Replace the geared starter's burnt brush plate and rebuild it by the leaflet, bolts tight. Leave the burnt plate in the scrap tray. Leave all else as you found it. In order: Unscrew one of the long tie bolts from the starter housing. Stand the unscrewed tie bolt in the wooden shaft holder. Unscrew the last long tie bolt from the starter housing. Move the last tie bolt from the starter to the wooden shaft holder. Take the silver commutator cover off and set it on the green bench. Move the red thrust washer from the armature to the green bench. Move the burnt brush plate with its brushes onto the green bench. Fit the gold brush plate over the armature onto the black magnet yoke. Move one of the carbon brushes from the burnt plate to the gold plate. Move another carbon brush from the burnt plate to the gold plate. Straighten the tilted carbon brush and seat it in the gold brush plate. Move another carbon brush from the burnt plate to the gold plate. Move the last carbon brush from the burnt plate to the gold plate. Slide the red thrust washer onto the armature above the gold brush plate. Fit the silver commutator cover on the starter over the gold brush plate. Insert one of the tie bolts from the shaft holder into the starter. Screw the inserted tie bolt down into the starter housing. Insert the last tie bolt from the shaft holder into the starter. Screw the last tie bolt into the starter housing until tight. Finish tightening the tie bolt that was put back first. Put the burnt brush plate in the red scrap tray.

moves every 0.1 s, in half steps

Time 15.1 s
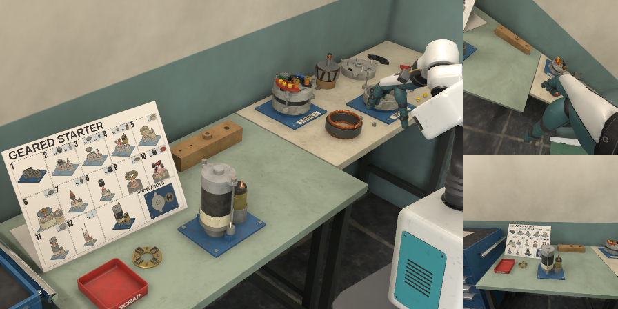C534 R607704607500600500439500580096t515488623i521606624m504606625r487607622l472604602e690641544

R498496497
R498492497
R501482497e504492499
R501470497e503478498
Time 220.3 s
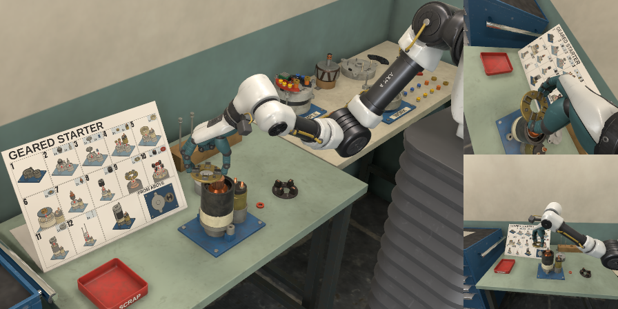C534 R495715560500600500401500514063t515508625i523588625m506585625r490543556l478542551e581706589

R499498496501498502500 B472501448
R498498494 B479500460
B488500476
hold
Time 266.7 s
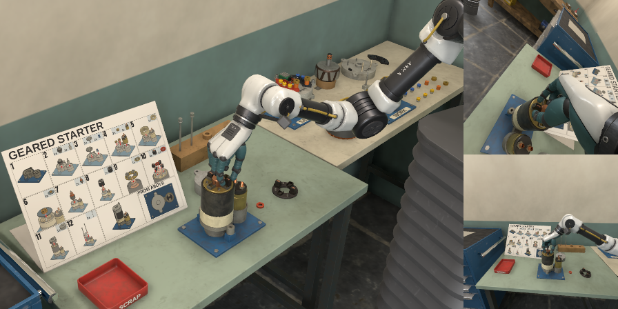C534 R506729565500600500426500433010t515529625i515564626m506544574r490540566l479539560e594706608

hold
Rt500507500i501494500
Rt500506500i500494500
Rt500506500i500494500
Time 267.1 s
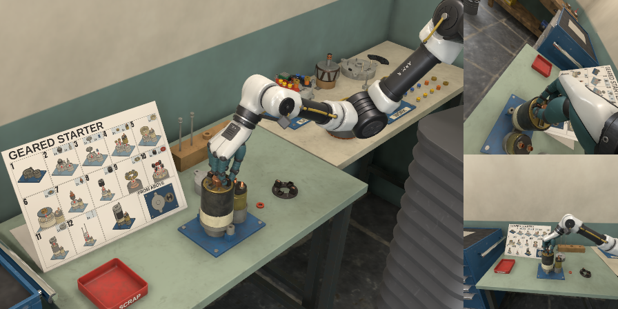C534 R506729565500600500426500433000t515536625i516559626m506544574r490540566l479539560e594706608

Rt500504498i500496498
Rt501505498i501495498m501500497r500501498l500500498
Rr500500497
Ri501496499m500500497l500500497
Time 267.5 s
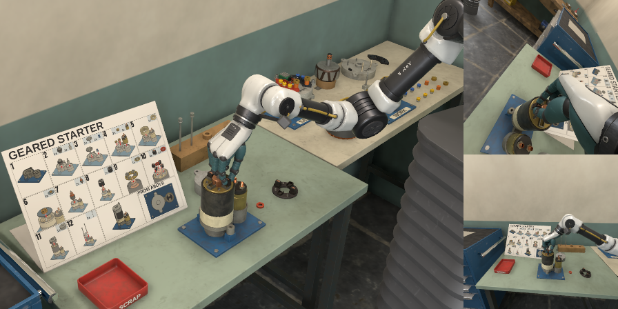C534 R506729565500600500426500433000t515537625i516558626m506544572r490540564l479539558e594706608

Rt500505498m500500497r500500497
hold
Rm500500498l500501499
hold
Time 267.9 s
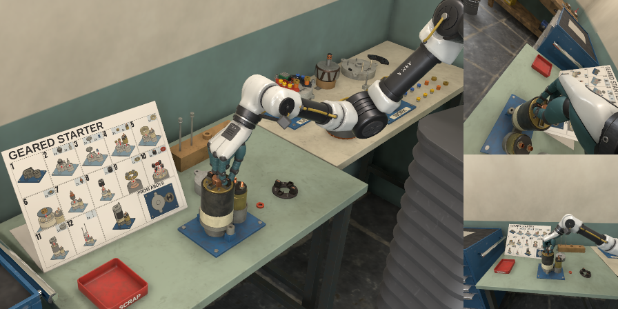C534 R506729565500600500426500433000t515537624i516558626m506544569r491540561l479539556e594706608

hold
hold
R503494501498498501500
R501492502496496505500
R501494504493492507500
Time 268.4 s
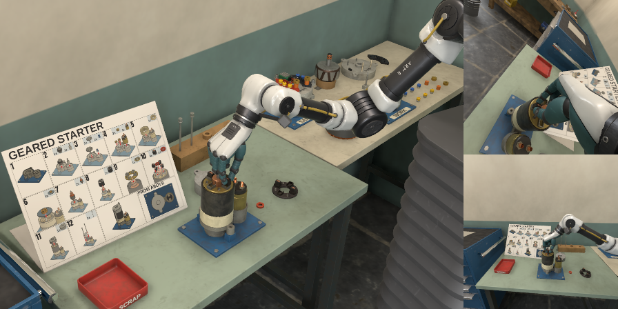C534 R506729565498600499427498432000t515537624i516558626m506544569r491540561l479540556e594706610

R501498504493492505500
R502498503497494502500
R502498499498498501500
R502502499
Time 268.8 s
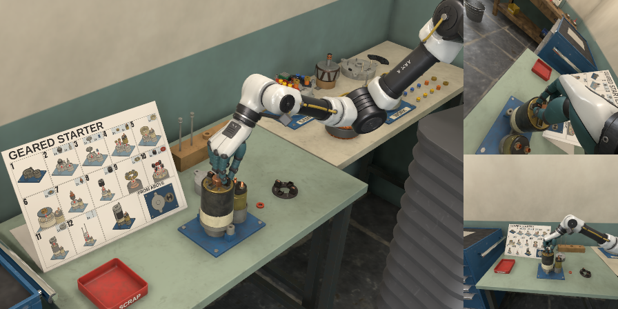C534 R506729565496600495430494429000t515537624i516558626m506544569r491540561l479540556e594706613

R503504498
R503504498
R503504498
R503508498
